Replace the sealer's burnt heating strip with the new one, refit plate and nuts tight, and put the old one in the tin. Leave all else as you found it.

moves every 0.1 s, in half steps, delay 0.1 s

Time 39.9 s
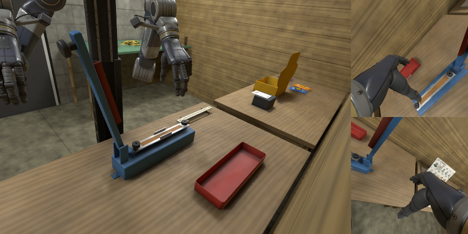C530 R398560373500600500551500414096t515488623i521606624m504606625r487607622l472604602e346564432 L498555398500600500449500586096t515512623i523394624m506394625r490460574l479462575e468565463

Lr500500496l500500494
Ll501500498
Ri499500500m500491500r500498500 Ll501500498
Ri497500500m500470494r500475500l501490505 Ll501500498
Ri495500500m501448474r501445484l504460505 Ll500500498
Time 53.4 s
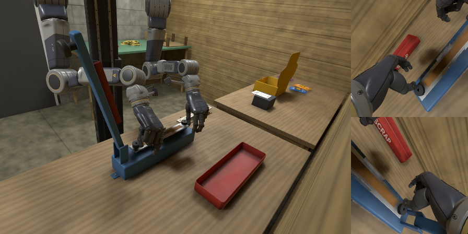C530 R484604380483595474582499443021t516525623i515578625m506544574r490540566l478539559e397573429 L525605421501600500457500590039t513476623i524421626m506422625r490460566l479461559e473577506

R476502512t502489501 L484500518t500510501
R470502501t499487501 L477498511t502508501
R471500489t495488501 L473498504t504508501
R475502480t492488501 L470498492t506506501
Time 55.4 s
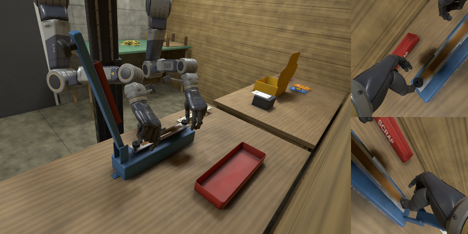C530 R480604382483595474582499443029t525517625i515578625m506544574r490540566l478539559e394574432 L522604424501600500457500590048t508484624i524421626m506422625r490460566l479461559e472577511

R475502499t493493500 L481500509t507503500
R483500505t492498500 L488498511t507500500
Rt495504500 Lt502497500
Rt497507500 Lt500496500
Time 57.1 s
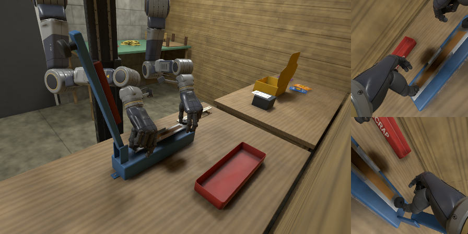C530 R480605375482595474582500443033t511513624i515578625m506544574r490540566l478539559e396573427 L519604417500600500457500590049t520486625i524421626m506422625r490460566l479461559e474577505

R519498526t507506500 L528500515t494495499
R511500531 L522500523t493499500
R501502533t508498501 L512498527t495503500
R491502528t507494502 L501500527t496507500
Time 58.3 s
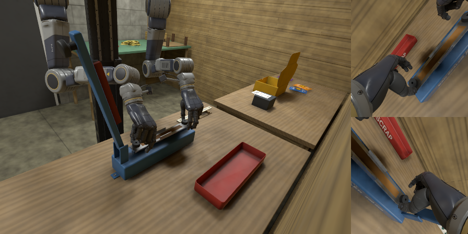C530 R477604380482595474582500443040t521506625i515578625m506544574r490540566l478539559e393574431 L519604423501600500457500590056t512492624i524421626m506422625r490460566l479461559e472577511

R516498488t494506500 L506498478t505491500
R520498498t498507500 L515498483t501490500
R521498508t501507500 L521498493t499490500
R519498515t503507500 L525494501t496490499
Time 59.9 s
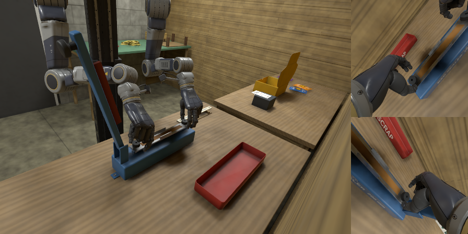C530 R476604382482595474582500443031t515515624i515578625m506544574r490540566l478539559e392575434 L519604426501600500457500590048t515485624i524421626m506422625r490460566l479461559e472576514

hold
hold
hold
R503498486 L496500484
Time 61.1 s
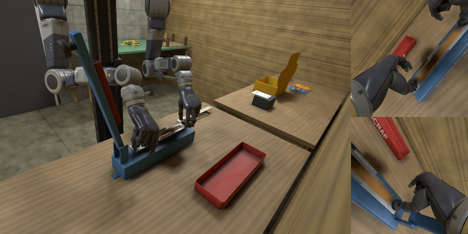C530 R480602375482595474582500443029t514517624i515578625m506544574r490540566l478539559e396573427 L517602424500600500457500590044t518481624i524421626m506422625r490460566l479461559e472576512

R466496552t501498500 Lt495504500
R474514539t500496500 Lt495502500
R488524514 L499498501
R497518500 Lt500501500
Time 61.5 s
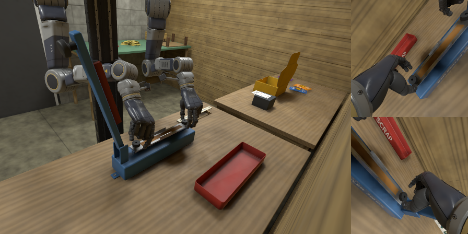C530 R476603382483595474582500443030t515516624i515578625m506544574r490540566l478539559e392575434 L519604426501600500457500590049t514485624i524421626m506422625r490460566l479461559e472576514

R500506500 Lt501500500
hold
Lt501499500
hold
hold
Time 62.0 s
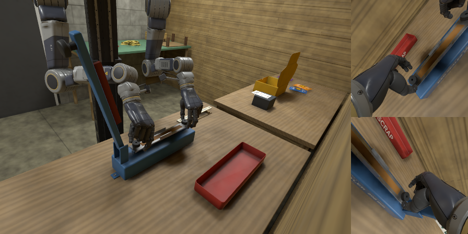C530 R476604382482595474582500443030t515516624i515578625m506544574r490540566l478539559e392575434 L519604426501600500457500590049t515485624i524421626m506422625r490460566l479461559e472576514

hold
R494500503500538500500t500505500i500495500 L496500507500538500500t500495500i500505500m500505500
R489500505500574500500 L493500515501576501500
R493498504500592500500t500505500i500495500 L495500513500592500500t500495500i500505500m500505500
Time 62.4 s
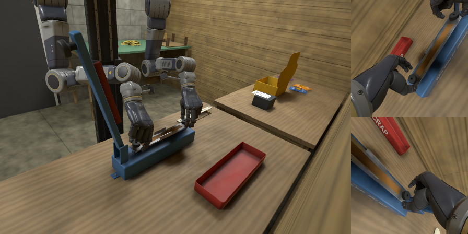C530 R474604383476595480563500423025t515519624i515575625m506544574r490540566l478539559e396574432 L518604427500600501484499599041t515481625i524425626m506425625r490460566l479461559e471577511

R499498499500600500500t500504500i500495500 L497500506500600500500t500496500i500506500m500505500
R502498496500604500500t500504500 L499498501500606500500t500496500i500506500m500505500
R500498494500606500500t500504500i500495500e600448469 L500498500500606500500t500496500i500506500m500505500e545488391
R499496499500578500500t500504500i500495500 L499498501500578500500t500495500i500506500m500505500
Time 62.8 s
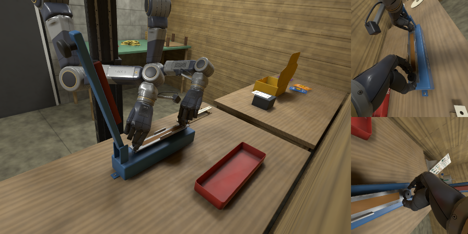C530 R474604383469595503490500401019t515523624i516570625m506543574r490540566l478539559e416566424 L518604428501600500558500581030t515477625i524432626m506431625r490460566l479461559e479576491

R497496500500534500500t500499500i500495500 L496496501501536501500t500495500i500506500m500505500
Rt500499500i500495500 Lt500495500i500506500m500505500
Ri500495500 Lt499500500i500501500m500505500
Ri500495500 Lt500498499i499503499m500501500
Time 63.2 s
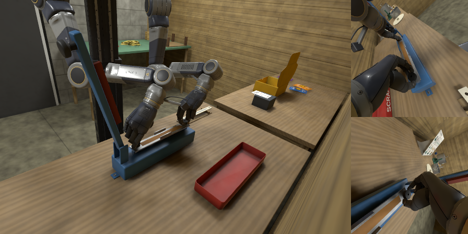C530 R474604383470595508475500403017t515523625i516565626m506543574r490540566l478539559e420563424 L518604428500600500571500571022t515474625i524436626m506436626r490460566l479461559e481575486

Rt500505499i500496499 L499500501500498500500t501489497i499507498m500504498r500500499l500500499
R500500503500470500500t501512498i501490497m500500498r500500498l501500498 L499500501500468500500t502481495i498510497m500507497r500500497l500500497
R500500506499422499500t501517496i502486495m500500497r500500497 L499500501500422500500t502480494i498511497m500508496
R497498508499398499500t501512497i502489496m500500497r500500497l501500497 L499498501499398499500t503480494m499509496r500500497l501500497
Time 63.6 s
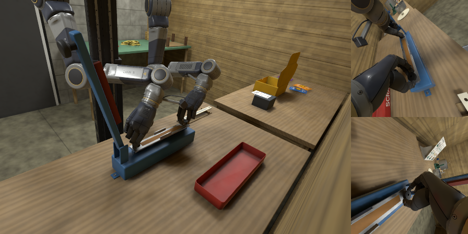C530 R474604383469595499503500400014t515525624i515563625m506544572r490540564l479539558e412567425 L518604428500600501548499588020t515472624i524437626m506437625r491460563l479461557e477576493

R494498508500396500500t501514497i502488496m500500497r500500497 L499498501500396497500t503478493i498512496r499500497
R494500506500402500500t500516496i503483494m500500497r500500497l501500498 L499498501499402499500l501499498
R494500506500408500500t498517495i503481493m500500497r500500497l500500498 L499498501499408499500r500500497l500500498
R494498506499412499500t498518495i503479492m500500497r500500497l500500498 L500498500499414499500l500500498
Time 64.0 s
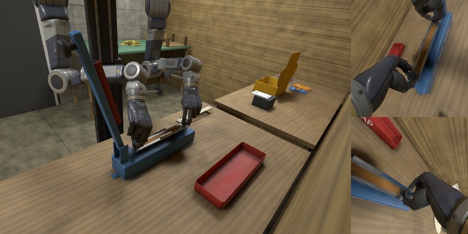C530 R474604383476595481564501423012t517527624i516564625m506544569r490540561l479539555e397573430 L518604428500600501483499599019t514471624i524437626m505437625r490460561l479461555e472577510

R493498504499414499500m500500497l500500498 L499498499499414499500r500499497l500500498
R491498503500414500500i504478492m500500497r500501497l500501498e466504516 L497498500499412499500
R492498500500412500500i504479492m500500497l500501498 L499498499500412500500
R490498498500410500500 L499498499500410500500t505479493r500499499l500499499
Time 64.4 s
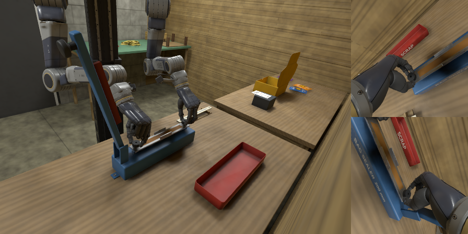C530 R474604384493595470598501479011t517528624i515564625m506544565r490541558l479540553e387576437 L518604428500600500426500567019t513471624i524438625m505437625r490459558l479461552e472576517

R490498498500408500500i504478492m500501498r500501499l500501499 L500498500499408499500
R492496497501428499500 L500496500499428499500
R494494497501466499500 L499492499500464500500t506478493r499499499l500499499
R494492500t498516495r499501499l500501499
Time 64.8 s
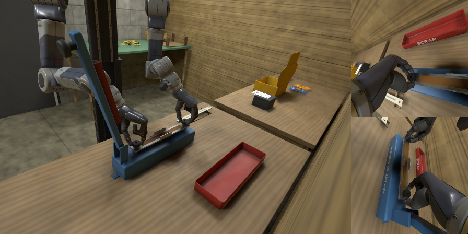C530 R474604384512595471593500536012t517528624i518564626m506545563r490542557l478541551e386574430 L518604428501600500401501515019t513472624i524438625m505437625r490458557l478459551e475577506

L500492500
hold
R496494498
hold
R496496498t500508498i500488496 L499494499t503489497i499505498m500504498
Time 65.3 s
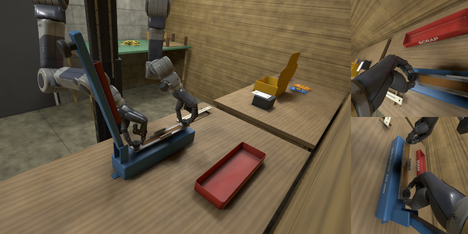C530 R474604384512595471593500537012t516528624i519564626m506545563r490542556l478542551e386574430 L518604428500600500401500515019t513472624i524438625m505438625r490458556l478459551e475577506

R496498498t500501500i499500500 L499498499t500501500i500501500m500501500
R496500498500524500500t500499500i500501500 L499500499500522500500t500501500i500499500m500499500
R500500500500564500500t500498500i501502500 L499500499501564501500t501502500i500497500m500497500
R503500500500590500500t500496500i501502500e514512558 L499500501501590501500t501503500i500496500m500496500
R504500502500592500500i501502500e524508549 L498500504500592500500t501505500i500492500m500494500r500501502l500501501
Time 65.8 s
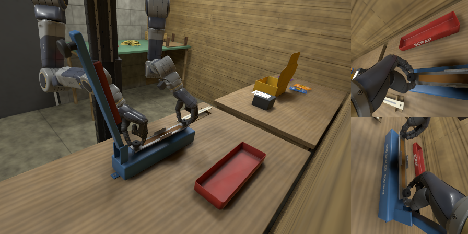C530 R474604383502595469600500505016t516526624i519568626m506545563r490542556l478542551e387576438 L518604428500600501411500545024t514475624i524436625m505435625r490458556l478459551e473576514

R503500503499590501500i500503500m500500501r500500501l500499501e529502525 L500500503500590500500t501503500m501495500r501503503l501503503
R504500499499588501500t499499500i498502499m500499505r500500503l501498503e537498504 L501498501499588501500t501501500r500501506l501502505
R503500497500586500500t499499500i497501499m500498507r500499504l501498504 L500498500499586501500m501498500r500501504
R503500497500586500500m500499507r500498507l501498506 L499500501500586500500r500500503
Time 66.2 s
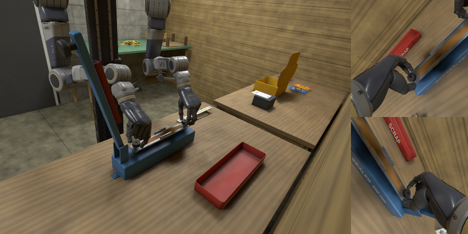C530 R474604384484595474585500448019t516523624i518570626m506544565r490542557l478541552e392576441 L518604428500600501452500588034t514478624i524429625m506430625r490460560l479461554e471576516

R502498496500592500500i498501500m500500506r500500504 L499500501500590500500i499500500r500500502l500500502
R502498496499598499500r500501503l500500504 L499498501500596500500r500500502
R502498496499602499500r500500502 L497498500500604500500r500500502l500500502
R502498496500608500500m500500501 L497498500500610500500r500500502l501500502
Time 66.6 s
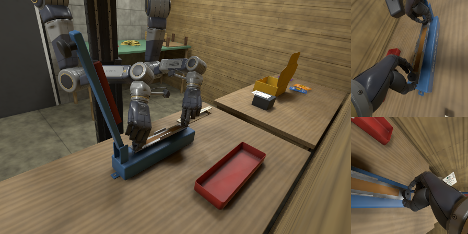C530 R474604383470595493522500402020t515522624i515572625m506543573r490542564l478539558e411570433 L518604428500600501529499596034t515478624i523429625m506429625r490460564l478461557e476577496

R500496497500582500500l501500501 L499496501500584500500r500500502
R499496501500536500500r500499501 L500496503500538500500
L496498504
Rr500500501
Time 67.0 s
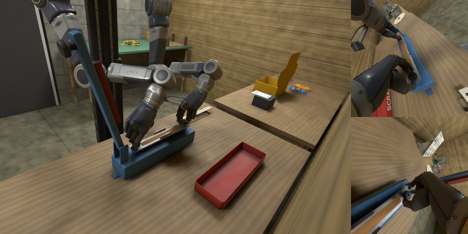C530 R475604383470595507475499403020t515522624i515572625m506543574r490540565l479539560e422565431 L518604428500600500570500571034t515478624i523429625m506429625r490460566l479461559e481575487

R496500501500500500500
hold
hold
L499502499
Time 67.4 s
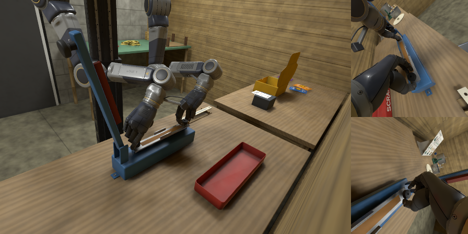C530 R474604383470595507475499403020t515522624i515572625m506543574r490540566l479539560e422564431 L518604428500600500570500571034t515478624i523429625m506429625r490460566l479461559e481575487

hold
L497500500
L497498500
hold
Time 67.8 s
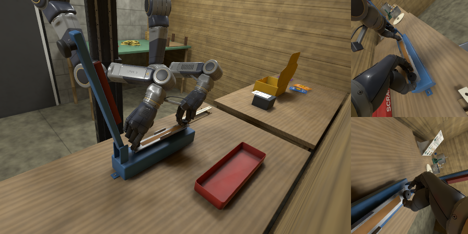C530 R474604383470595507475499403020t515522624i515572625m506543574r490540566l479539560e422564431 L518604428500600500570500571034t515478624i523429625m506429625r490460566l479461559e481575487

Rt500504500i500495500 Lt500495500i500505500m500505500
hold
Rt500504500i500495500 Lt500495500i500505500m500505500
Rt500499500i500495500 Lt500496500i500505500m500505500
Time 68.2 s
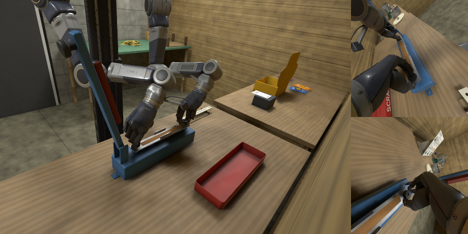C530 R474604383470595507475500403016t515525624i515568625m506543574r490540566l479539560e422564431 L518604428500600500570500571026t515474624i523433625m506433625r490460566l479461559e481575487

Ri500495500 Lt500495500i500505500m500505500
Ri500495500 Lt500501500i500501500m500505500
R499498501500488500500t500501500i500498499 L499500501500490500500m500505500
R498498504500446500500t500510498i501491497m500500499r500500499l500500499 L499500501500446500500t500497499i500503499m500501500
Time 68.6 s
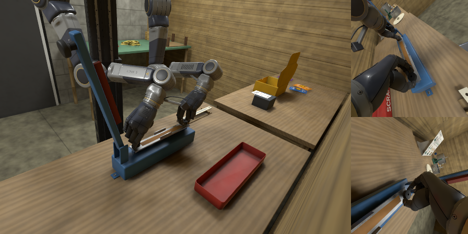C530 R474604383470595506478500402015t515524624i515563626m506543574r490540566l479539560e421565431 L518604427500600500568500573022t515474625i524435626m506439626r490460566l479461559e481575487

R497500506500408500500t501518496i502484494m500500497r500500497l500500497 L497500503500406500500t501488497i499507498m500503498r500500499l500499499
R494498508500396500500t501522494i503481493 L496496504499396499500t502481495i499510497m499506496r500500497l500500498
R493498507500398500500m500500497r500500497l501500497 L494496503499398499500t504477493i498512496m499510495l501500497
R491500505500406500500i504480493m500500497r500500497 L494496500499404499500r500500497l501500497
